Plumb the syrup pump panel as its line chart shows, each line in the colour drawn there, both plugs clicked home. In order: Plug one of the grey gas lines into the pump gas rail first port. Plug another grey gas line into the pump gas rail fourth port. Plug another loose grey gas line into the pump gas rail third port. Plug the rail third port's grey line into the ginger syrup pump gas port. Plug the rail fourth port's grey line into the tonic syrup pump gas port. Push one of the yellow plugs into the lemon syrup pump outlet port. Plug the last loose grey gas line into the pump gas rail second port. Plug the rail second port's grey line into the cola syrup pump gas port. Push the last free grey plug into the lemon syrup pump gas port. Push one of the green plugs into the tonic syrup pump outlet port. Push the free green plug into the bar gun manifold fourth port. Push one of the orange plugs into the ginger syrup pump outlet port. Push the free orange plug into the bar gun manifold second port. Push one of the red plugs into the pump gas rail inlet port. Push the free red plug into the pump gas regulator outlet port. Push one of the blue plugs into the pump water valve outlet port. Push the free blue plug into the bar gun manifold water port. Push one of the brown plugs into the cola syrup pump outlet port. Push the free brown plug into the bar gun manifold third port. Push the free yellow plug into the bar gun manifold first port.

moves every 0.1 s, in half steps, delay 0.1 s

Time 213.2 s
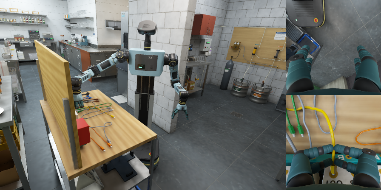C523 R384646513499600499562500422000t519493609i519509609m481508608r481491609e395590590 L593675552500600500600500494112t519566631i519434631m481434631r481566631e589619629

R486498490
R484498490
R482498489
R480500487
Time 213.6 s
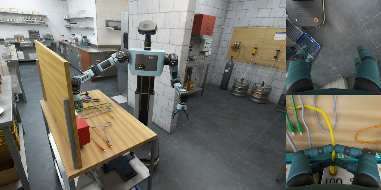C523 R383646512499600499562500422000t519493609i519509609m481508608r481491609e395590588 L593675553500600500600500494112t519566631i519434631m481434631r481566631e589619629

R477502484500500500500
R477502484
R477498484
R496502499
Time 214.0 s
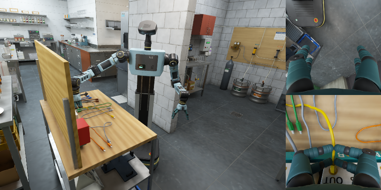C523 R382646512499600499562500422000t519493609i519509609m481509608r481491609e396590586 L593675553500600500600500494112t519566631i519434631m481434631r481566631e589619629

hold
hold
hold
R495500497
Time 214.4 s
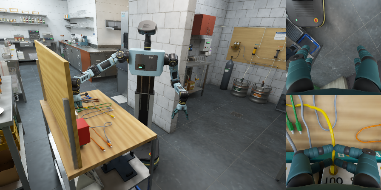C523 R382646512499600499562500422000t519493609i519509609m481508609r481491609e395590587 L593675552500600500600500494112t519566631i519434631m481434631r481566631e589619629

hold
R496498499
R503498505
R508498508
